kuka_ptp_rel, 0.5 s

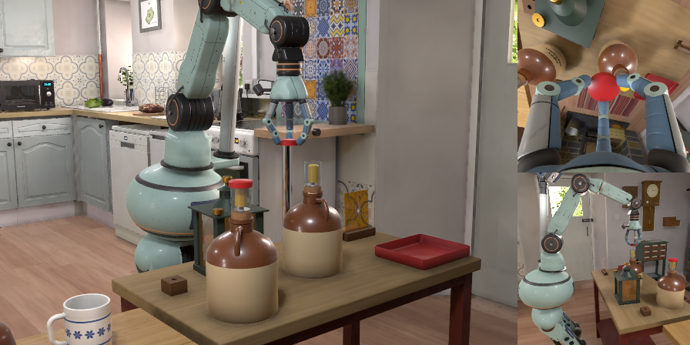R joints 12 18 90 1 66 -83, 485 -106 335, -1 0 -100, 34 94 0, 43, tips 0 -29 146, 25 15 147, -26 15 146. Torso joints 286. Base. Camera 1492 -1214 498, -70 70 -16, 71 71 -1

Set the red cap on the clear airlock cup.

PTP_REL {A1 -6.61, A2 4.42, A3 -7.71, A4 -0.89, A5 3.12, A6 6.98}
GRIP(28.6)
